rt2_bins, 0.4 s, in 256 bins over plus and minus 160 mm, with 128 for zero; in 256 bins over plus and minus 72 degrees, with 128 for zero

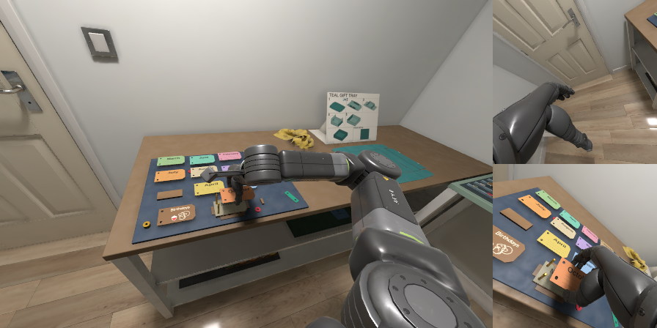R 426 -271 81, 2 0 -100, 94 -35 2, 53, tips 16 13 124, 24 81 125, 6 81 125, -10 43 56, -22 42 51. L 404 450 289, 0 0 -100, -100 0 0, 96, tips 15 12 123, 21 -106 124, 4 -106 125, -13 -107 122, -28 -104 102. Base. Head -38 30. Camera 151 -54 471, 59 -53 -61, -60 -79 10

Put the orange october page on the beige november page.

0 131 138 128 127 128 128 154 128 128 128 128 128 128 128 128 128 128 128 128 128 128 128 128 128 128 128 128 128 0 128 128 128 128 128 128 128 128 128 128 128 128 128 128 128 128 128 128 128 128
